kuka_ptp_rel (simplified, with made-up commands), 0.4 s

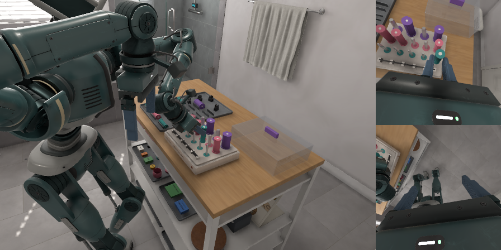R joints 147 52 -115 112 -51 98 -124, 349 -227 379, 0 0 -100, 0 -100 0, 110. L joints 106 7 -113 108 69 -101 140, 455 70 176, 55 46 -70, 65 -76 0, 20. Torso joints 409. Base. Camera 518 -667 662, -12 84 -53, 98 18 5

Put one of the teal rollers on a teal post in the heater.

R: PTP_REL {A1 0.04, A2 0.07, A3 0.00, A4 0.03, A5 0.00, A6 0.03, A7 -0.02}
L: PTP_REL {A1 -1.74, A2 2.59, A3 -2.28, A4 -1.46, A5 -3.31, A6 3.06, A7 -2.27}
L: GRIP(0.0)
